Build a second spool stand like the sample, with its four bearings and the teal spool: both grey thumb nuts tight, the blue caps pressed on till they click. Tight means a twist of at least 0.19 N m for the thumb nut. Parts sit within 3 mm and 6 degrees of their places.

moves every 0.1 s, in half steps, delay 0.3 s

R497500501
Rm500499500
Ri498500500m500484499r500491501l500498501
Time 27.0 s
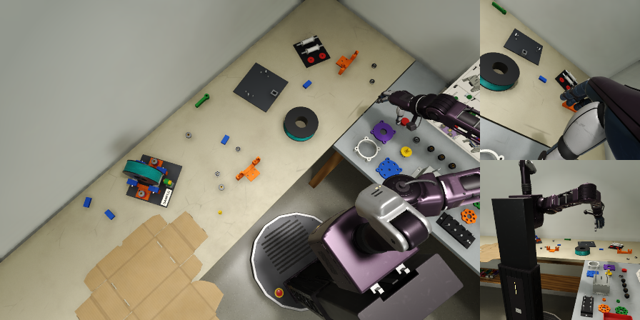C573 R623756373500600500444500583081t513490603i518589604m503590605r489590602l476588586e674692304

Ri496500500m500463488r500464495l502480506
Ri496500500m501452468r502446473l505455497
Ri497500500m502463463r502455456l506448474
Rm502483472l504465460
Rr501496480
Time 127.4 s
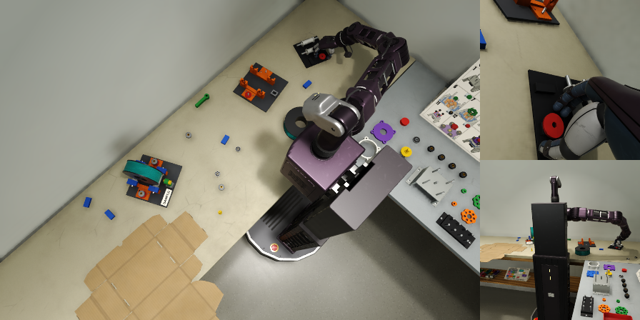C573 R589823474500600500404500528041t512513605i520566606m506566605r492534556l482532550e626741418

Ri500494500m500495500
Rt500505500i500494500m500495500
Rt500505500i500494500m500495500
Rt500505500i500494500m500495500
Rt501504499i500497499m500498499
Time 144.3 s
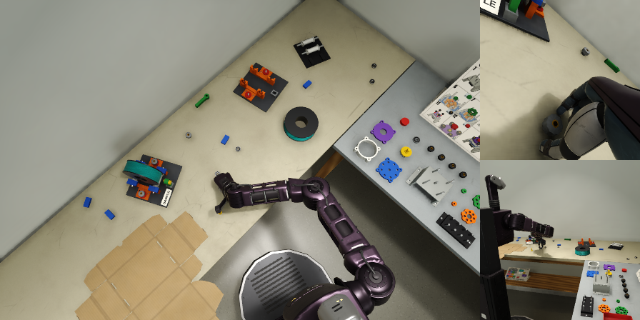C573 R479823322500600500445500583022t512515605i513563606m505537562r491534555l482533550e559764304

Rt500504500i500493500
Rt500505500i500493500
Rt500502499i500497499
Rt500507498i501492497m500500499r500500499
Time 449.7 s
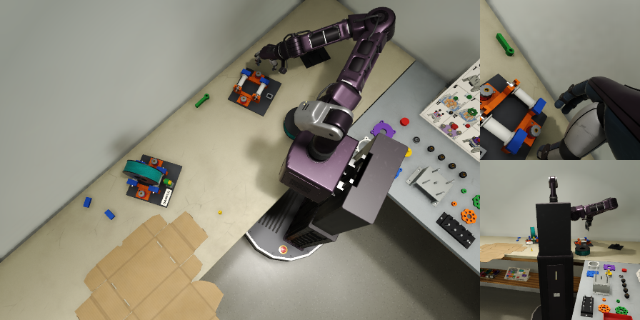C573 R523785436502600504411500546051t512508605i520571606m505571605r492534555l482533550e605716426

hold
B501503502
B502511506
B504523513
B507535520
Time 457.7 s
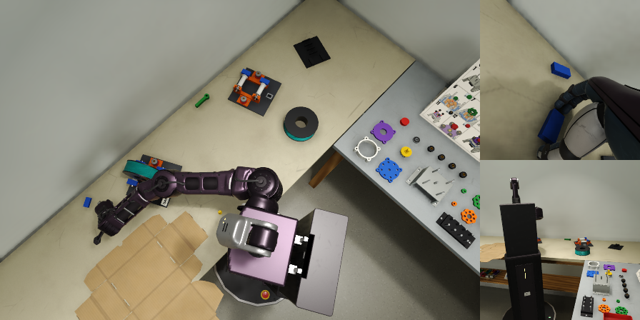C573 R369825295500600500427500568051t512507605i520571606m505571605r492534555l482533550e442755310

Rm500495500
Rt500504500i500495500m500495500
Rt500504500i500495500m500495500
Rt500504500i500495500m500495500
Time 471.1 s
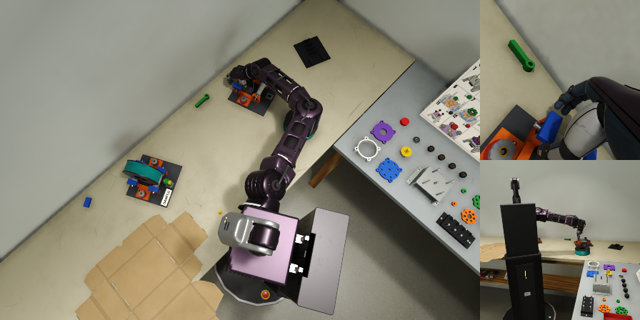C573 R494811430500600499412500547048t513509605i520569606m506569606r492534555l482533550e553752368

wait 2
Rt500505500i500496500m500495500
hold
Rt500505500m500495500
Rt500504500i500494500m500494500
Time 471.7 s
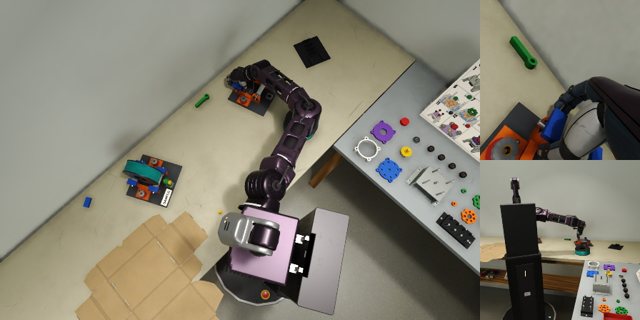C573 R494813430500600500412500547048t513509605i520569606m506569606r492534555l482533550e553753368

Rt500504500i500494500m500494500
Rt500499500i500493500m500499500
Rt500505499i500497499m500498499
Rt501515497i500494498m500494497r500501498l501500499
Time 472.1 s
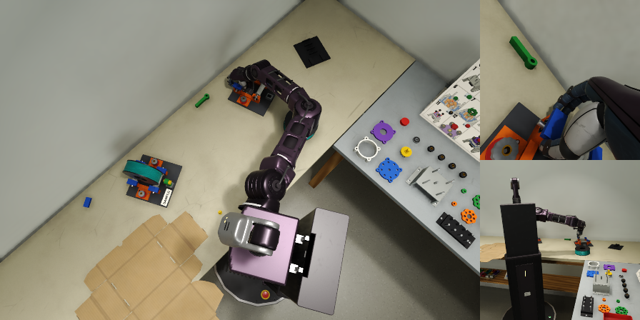C573 R494813430500600500412500547039t513514605i520566606m505564606r492534555l482533550e553753368

Rt502525494i499491497m499489496r500500497l501500498
Rt502526493i499489497m499488496
Ri499488497r500500498l500500498
Rr500500498l500500498
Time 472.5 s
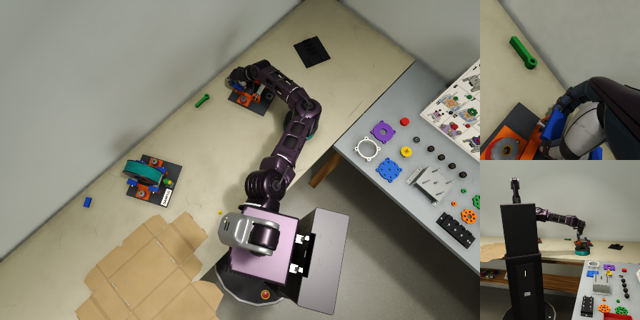C573 R494813430500600500412500547035t513514604i520562606m506562605r492534555l482533550e553753368

Rr500500498
Rr500500498l500500498
hold
R498496499r500500498l500501498
R498482499
R499470497
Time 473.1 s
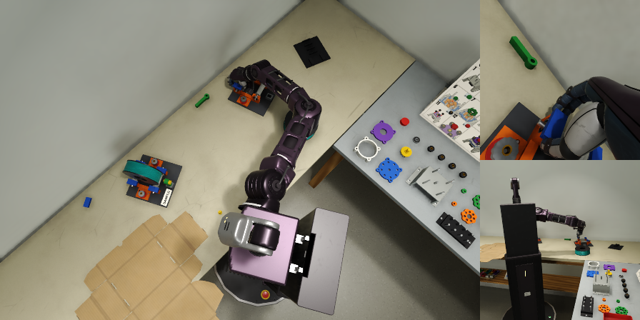C573 R494813430500600500412500547034t513515604i520562605m505562605r492534551l482533546e553753368

R498476496r499501499l500501499
R498490496500502500500
Re499508497
hold
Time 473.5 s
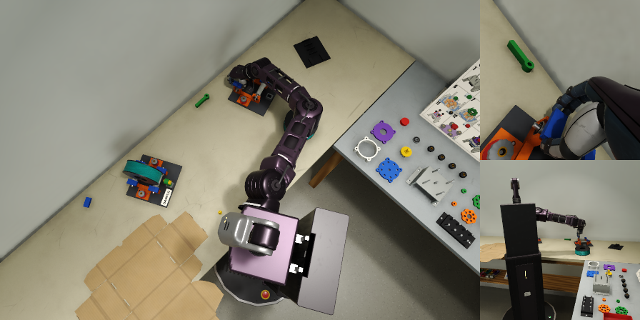C573 R494810430500600500412500547034t513515604i520562605m505562605r492534549l482534544e553752368

Ri498487497r500501499l500500499
hold
R497500498501498498500
R495504497503498492500
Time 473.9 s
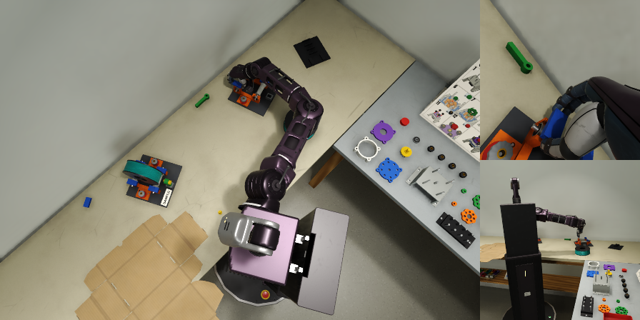C573 R494809430500600500412500548034t513515604i520562605m505562605r491535548l482535544e554752368

R493508496504498491500
R492510494504498491500
R492510494504498491500
R493508496504500491500
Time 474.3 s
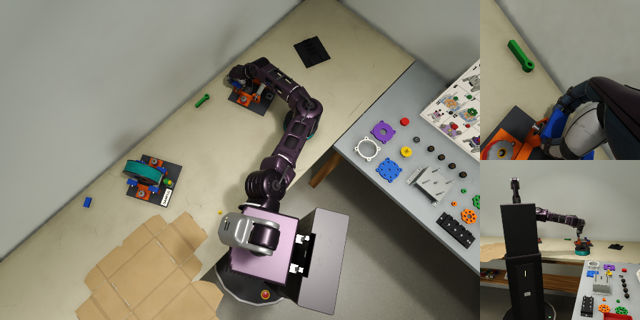C573 R494810430503600501412502547034t513515604i519562605m505562605r491535547l482535543e553752368

R495508497502500494500
R497508498
R498506499
R499502497
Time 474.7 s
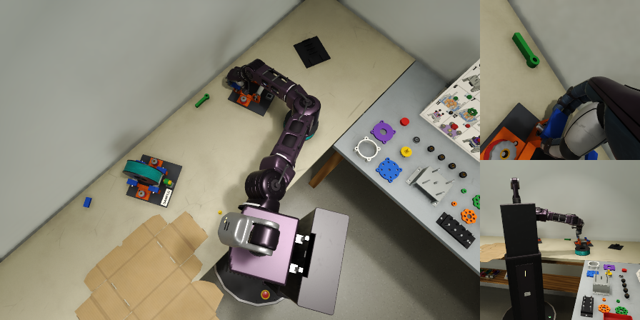C573 R493812429509600503412507546034t513515604i519562605m505561605r491535547l482535543e552750369

R499500497
hold
R501500498
R506500499
R507498500
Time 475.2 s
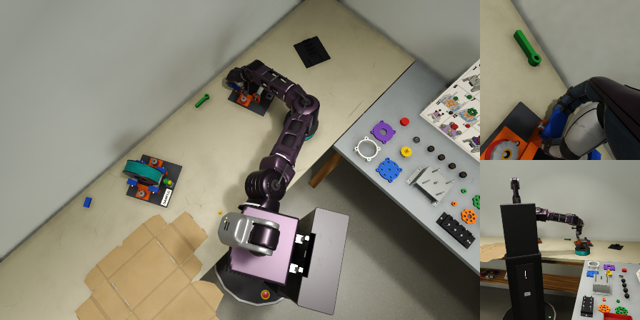C573 R493813429510599503412507546034t513515604i519562605m505561605r491535547l482535543e551750370

R506498499
R504500501496500507500
R503502502490500512500
R503502502487500516500
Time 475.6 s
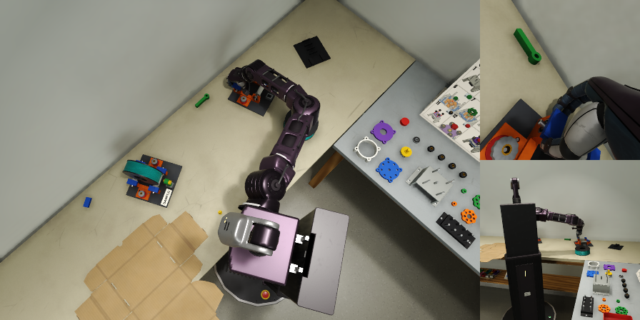C573 R494813429510599503411507546034t513516604i519562605m505562605r491535547l482535543e551750370

R503502499488500514500
R502502501488500514500
R502504501488500511500
R498504499
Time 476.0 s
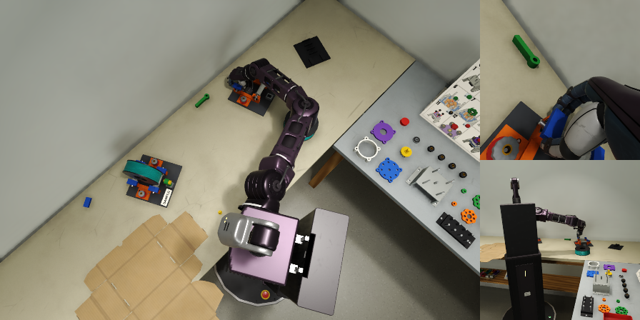C573 R494814430501600496411503545034t513516604i519562605m505562605r491535547l482535543e551752369

hold
hold
Rt501523494i499488498r500501500
Rt500511498i500494499m500494499
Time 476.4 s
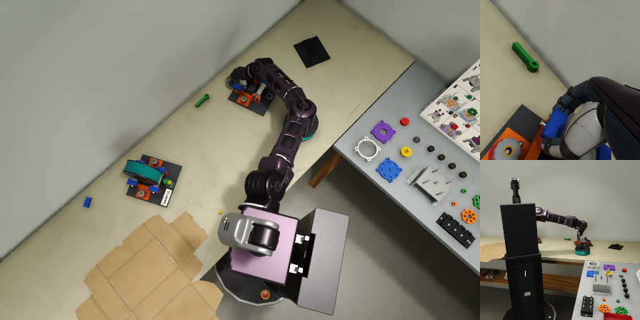C573 R494815430495599490411500545034t513516604i519562605m505562605r491535547l482535543e549755369

Rt500499500i500501500m500501500r500499500
Rt500498500i500502500m500502500r500499500
Rt500496500i500504500m500504500
R498500496t500494500i500507500m500507500r500500502l500499502
Ri500506500r500500503l500499503
Rt500497500i500503500m500504500r500499503l501498504
Rt499500500m500501500r500499505l501499504
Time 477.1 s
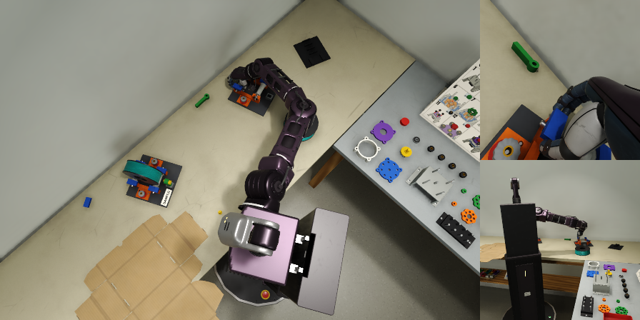C573 R494815430495599490411500545039t513513604i519564605m505564605r492535547l482535543e549755369

Rt500501500l500500503
Rr500500504l500500502
Rr500500502
Rr500500502l500500501
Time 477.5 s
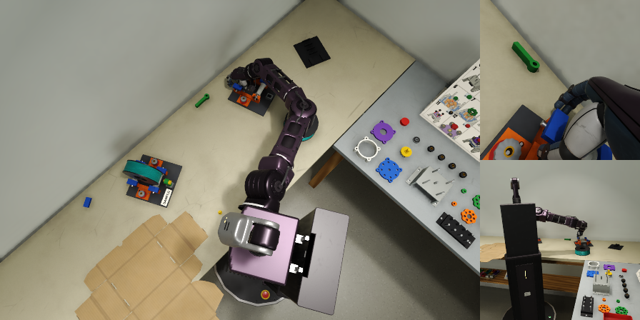C573 R494815430495599490411500545049t513508604i520569605m505570605r492534550l482533546e549755369

Rr500500501l500500501
R499498497502502501500
R499494497508502498500
R501492496514502493500l501500501
R499492494514502493500
